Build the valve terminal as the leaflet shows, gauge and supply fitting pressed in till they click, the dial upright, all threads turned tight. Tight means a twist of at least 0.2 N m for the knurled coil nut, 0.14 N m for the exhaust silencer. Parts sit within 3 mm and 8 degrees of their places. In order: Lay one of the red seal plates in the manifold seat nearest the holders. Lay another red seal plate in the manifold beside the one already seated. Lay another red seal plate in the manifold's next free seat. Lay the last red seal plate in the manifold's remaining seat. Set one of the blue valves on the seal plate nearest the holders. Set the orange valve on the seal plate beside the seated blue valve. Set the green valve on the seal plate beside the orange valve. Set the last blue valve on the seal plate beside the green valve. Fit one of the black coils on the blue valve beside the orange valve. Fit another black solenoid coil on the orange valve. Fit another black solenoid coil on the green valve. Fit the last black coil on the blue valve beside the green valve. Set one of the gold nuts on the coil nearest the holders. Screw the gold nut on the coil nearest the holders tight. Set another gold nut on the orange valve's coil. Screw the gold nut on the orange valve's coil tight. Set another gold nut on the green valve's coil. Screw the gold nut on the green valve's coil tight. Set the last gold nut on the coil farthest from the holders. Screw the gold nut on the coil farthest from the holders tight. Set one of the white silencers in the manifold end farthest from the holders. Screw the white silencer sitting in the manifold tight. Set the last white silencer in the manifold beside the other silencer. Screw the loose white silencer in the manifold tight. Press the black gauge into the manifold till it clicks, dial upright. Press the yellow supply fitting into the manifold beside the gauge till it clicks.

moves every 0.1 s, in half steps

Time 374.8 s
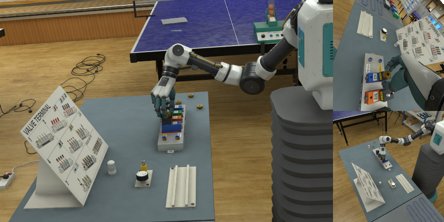C522 R487678682500600500451501413035t515522624i524572625m506573625r490540566l479539559e570650682

R501494498498478501500t500504499i500499500m500497499r499500500l501500500
R504496499500496500500t501511498i500495500m500494499r500500498l500500498
Rt499495501i500501500m500501501r500500501l500500501
Rt499501501i500496500m500497501
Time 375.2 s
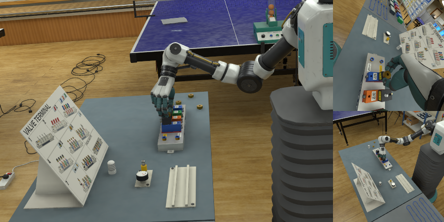C522 R487678683500600500455500411027t515527624i523569625m506569625r490540565l479539559e568648682

Rt499495501i500489500m500490501
Ri500489500m500488500
Rt500504499i500501500m500500499
Rt502516496i499499498m500497496r500500498l500500498
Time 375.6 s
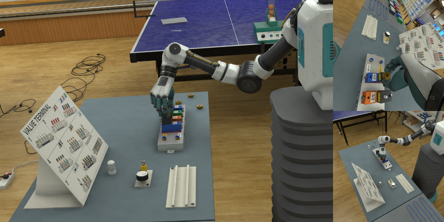C522 R486678682500600500455500411022t515527624i524563625m506565626r490540566l479539560e567648682

Rt503528491i498493496m500492494r500500497l501500497
R502498499500508500500t504532487i498485494m499485493
R501500498500544500500m499484493r500500497l501501497
R501502498501582502500t503530487i498483494m499482492r500500497
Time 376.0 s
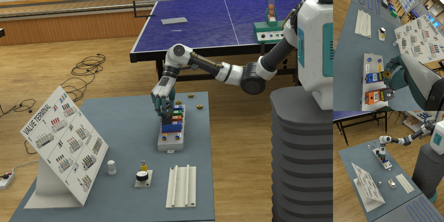C522 R487678683500600500437501423016t515533623i525563624m505564624r490540562l479540556e571650683

R501502498501598502500m500484493l500500498
R501502496500604500500r500500497l500500498
R499500496500606500500t506530487l500500498
R498500499500604500500
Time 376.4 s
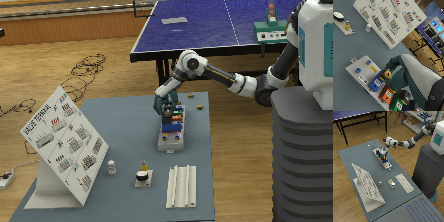C522 R487678682500600500402500478015t510533623i525561624m505564624r490540559l479540554e581660675

R498500501500604500500t510531487i496487495r500501498l500501498
R498500501501598502500
R501500502502562501500t514531487m500483493r500501498
R501500504502524499500
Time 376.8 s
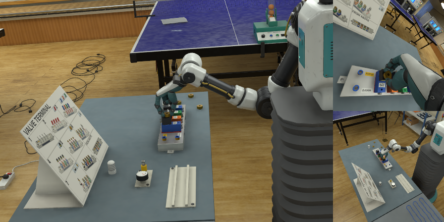C522 R487678681499600500408499540014t507533622i525560624m505565625r490541557l478541552e579665656

Rt516531486i496487495m500482492r499501499l500501499
hold
R501500504502508499500t518531486r499502499
R501500504501534498500
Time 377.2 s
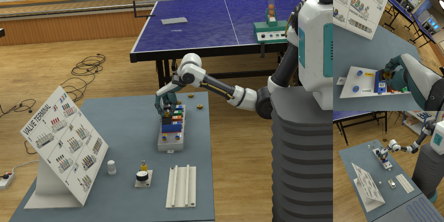C522 R487678682499600500411499545015t508533623i525562625m506564624r490542556l478542551e579665656

R501500502501556498500t519532485i496486494
R499500496500544500500i496483493m499485493
Ri496481492m500490495
hold
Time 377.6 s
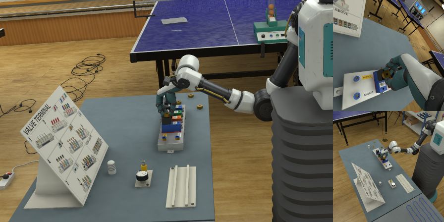C522 R487679682499600501424499565013t509534622i526563625m505560623r490543556l478542551e576664649

hold
R497500497500532500500t519531485i495481492
R497498495500558500500
R497498495500546500500t521532485i494480492
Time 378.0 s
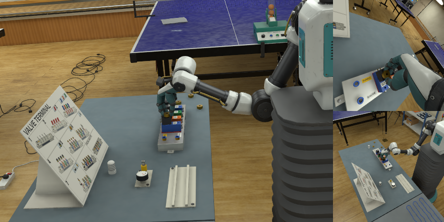C522 R487679682500600501442499581013t507534622i526563625m506561624r490543556l478542551e573663645

hold
hold
hold
Rt516524490i498484494m500495498
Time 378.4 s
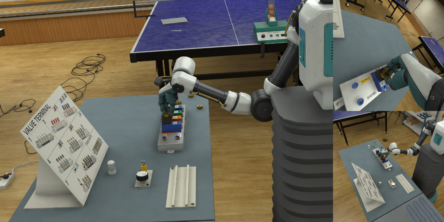C522 R488678683500600501445499584010t511534623i523564625m506555621r490543556l478542551e572663644

Rt505508498i499494499m500501501
Rt499499500i500501500m500504502
Rt499497500i500503500m500506501
Rt500495500i500504500m500508501
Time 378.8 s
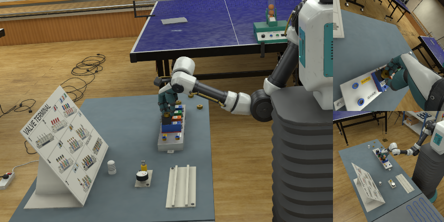C522 R488679683500600501446499584015t509532623i523567625m505557621r490543556l478542551e572663644

Rt504489501i500508500m501515503r500498504l501498502
R492498492t506488501i500506500m502517504r500499504l501497503
Rt505493501i500502500m502516504r500498507l500499504
R499498498499494498500t502499501m500503501l500499503
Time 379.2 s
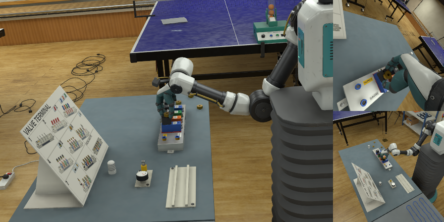C522 R486679682500600501445499583038t514521624i523572625m507575625r490541562l478540555e571663643

R504494499499462498500t501501501m500498500r500500504
R504490501500428500500r500500502l501500502
R504492501501410502500m500498500r500500502l501500502
R504494499501406502500
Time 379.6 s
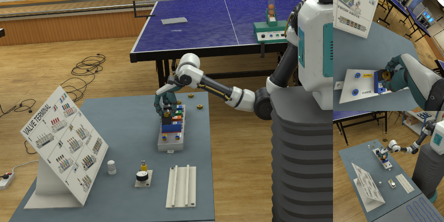C522 R487678682500600500411500545035t515522625i523571625m507572625r490540565l479539557e577665653

R503496497500406500500r500500502l500500502
R503496497500408500500r500500501
R501496498500406500500l500500502
R501496498500412500500
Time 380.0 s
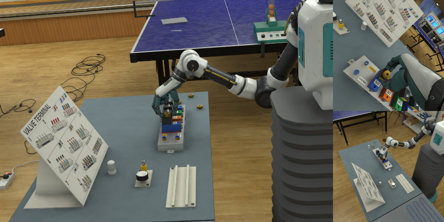C522 R487678682500600501401501486034t515522625i523571625m507572625r490540566l478539559e581661673

R501494498500446500500
R501496498498480501500
hold
hold
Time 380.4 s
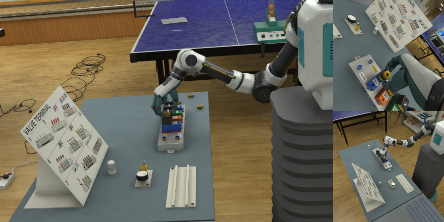C522 R487678682500600500407500462034t515522625i523571625m507572625r490540566l478539560e581658679

Rt500507500i501494500m500494500
Rt500513500i501488500m500488500
Rt500513500i500488500m500488500
Rt501505498i499498499m500498499l501500500
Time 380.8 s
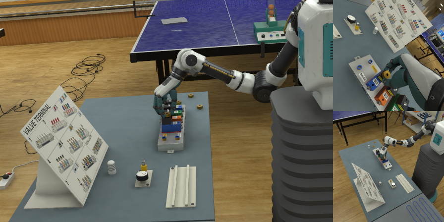C522 R487678682500600500407500463020t515529626i524564626m507564626r490540566l478539560e581658679

Rt502518494i498494497m499493496r500500498l501500498
Rt504531486i498487494m499487492r500500497
R501496498501506502500t504535484i498483494m499484492l501500497
R501498498500540500500t505535484i497482493m499483492r500500497
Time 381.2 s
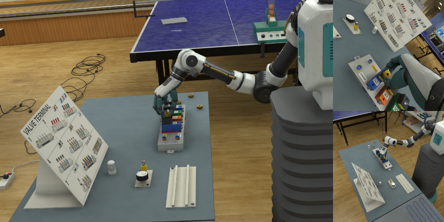C522 R487678682500600500405500467017t514532624i525564625m506564625r490540564l479539557e581658679

R501500496500578500500r500500497l501500497
R499500496500596500500t508533485
R500500500502592499500i497485495m499482492r500500497l500500498
R501500504502560499500t511534484m499480491l500500498
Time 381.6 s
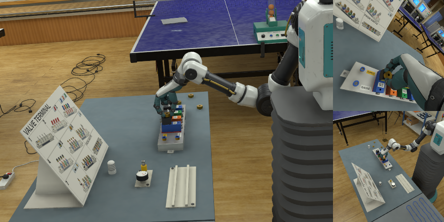C522 R486679681500600500404500529015t508532623i523559624m506566625r490540560l479539554e580664661

R502498506502524499500
Rt515533485i498489496m500479491r500501497l500501498
hold
R502498506502506499500t516533485
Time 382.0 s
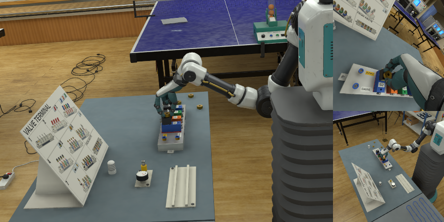C522 R487679681500600500406500534015t509533623i525559624m508566625r490541557l479540552e579665658

R501498504502532499500
R501498504502556499500t516533484i496488495m497479490r500501499l500501499
R501498502502544499500
Rt519533484i495487495r500501499l500501499
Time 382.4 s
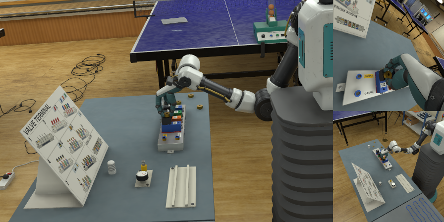C522 R486679681500600500418499558014t507533623i525559624m505565625r490542557l478541551e577665651

hold
Rt521533484r499501499l500501500
R502498506502506499500
R502498506500524500500
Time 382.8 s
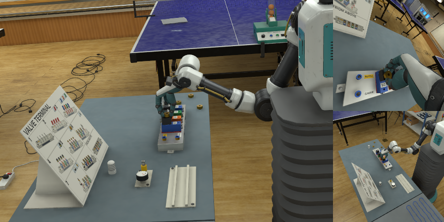C522 R486679681499600500420499560014t507533623i525560624m505565625r490543556l478542551e576665650

R502498506499538498500t522534483i496486494r500501500
R502498506501530498500
hold
hold
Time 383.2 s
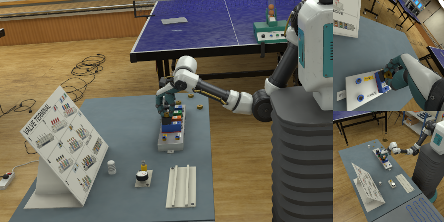C522 R486679681500600500429500571014t507532623i525559624m505565625r490543556l478542551e574664647

Rt518527489i497490496m501484493
Rt507510498i499497499m500494498
Rt500499500i500501500m499501500
Rt500497500i500504500m499503500
Rt501496500i499505500m499505500
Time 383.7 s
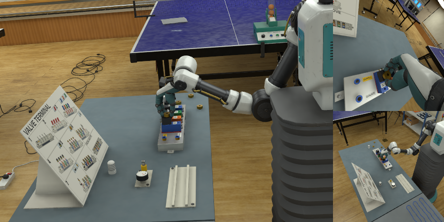C522 R486679682500600501430500572021t507529623i526563624m504567625r490543556l478542551e574664647

Rt504491500i500509500m501507500r500498503l501498503
Rt506492501i499510501m501503500r500499503l500499503
Rt506495501i499506501m502501500r500498506l500499504
R501494496r500499504l500499502
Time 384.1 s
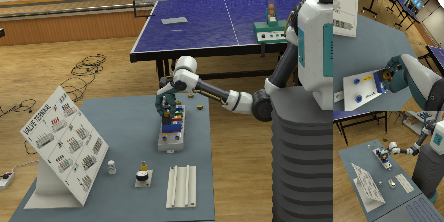C522 R486679682500600501431500572035t513521624i524572625m506571625r490541561l478541555e574664647

R501484498t502501500i499499500r500500502l501498504
R502472501500496500500r500500502
R503462510500476500500t501501500r500500502l501499503
R503458520500454500500r500500502
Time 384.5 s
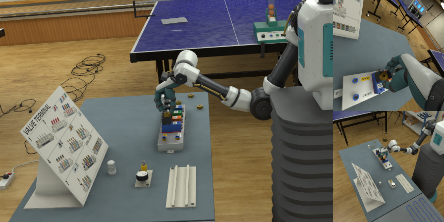C522 R486674683500600501426500567034t514522624i524571625m506571625r490541563l479539558e573663649

R505470528500440500500r500500502l500500502
R504486532500432500500
R504494532500430500500
R504496530501430502500r500499501
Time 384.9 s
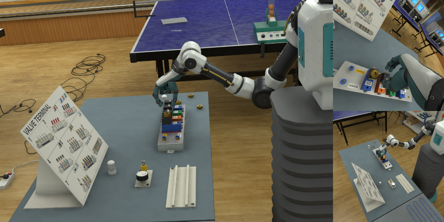C522 R487671691501600501402500518034t515522624i524571625m506571625r490541565l478539560e578660671

R504498530500430500500
R504496530500430500500
R503496532498430501500
R503496532498430501500
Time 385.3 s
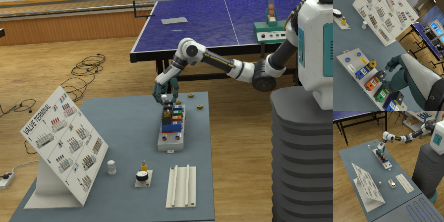C522 R488671698501600501406501466034t515522624i524571625m506571625r490540566l478539560e582651690

R501496529498438501500
R502496524501446502500
R502496516501462502500
R502496508500476500500
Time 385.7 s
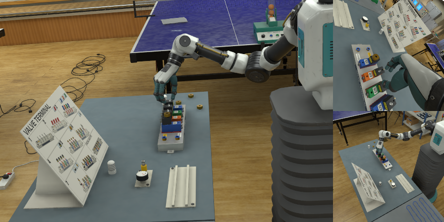C522 R488671703500600501423500436034t515522624i524571625m506571625r490540566l478539560e578643696

hold
hold
R502496499500500500500
R502496499
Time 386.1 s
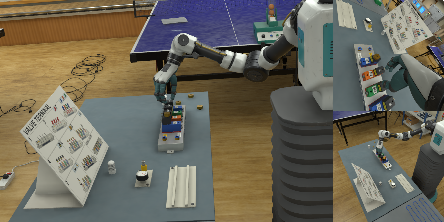C522 R488671703500600500425500433034t515522624i524571625m506571625r490540566l478539560e576642696

hold
B500499499
B501493490
B502482473
